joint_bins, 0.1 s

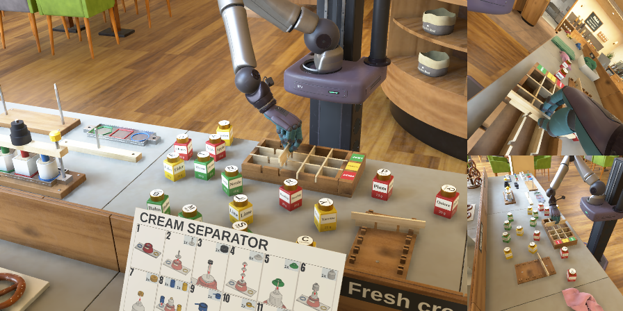R joints 60 58 58 119 -14 38 -99, 381 41 84, 2 6 -100, -13 99 5, 0, tips 15 38 125, 24 54 126, 6 54 126, -10 43 56, -22 42 51. Torso joints 672. Base. Camera 1737 701 881, -74 -47 -48, -51 86 -5

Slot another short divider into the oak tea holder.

127 130 126 127 127 126 127 0 128 128 128 128 128 128 128 128 128 128 128 128 128 128 128 128 128 128 128
